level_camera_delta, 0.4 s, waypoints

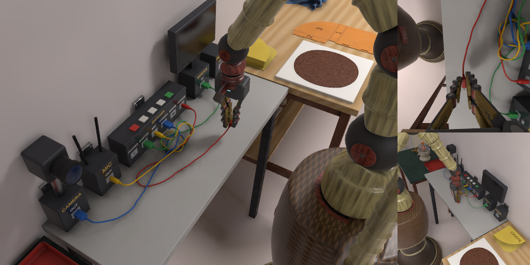R 100 836 886, 4 100 7, -88 0 47, 11. Base. Camera 910, 0 71 71, 100 0 0

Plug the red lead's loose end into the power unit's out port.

R515493602500436500489 B500500500
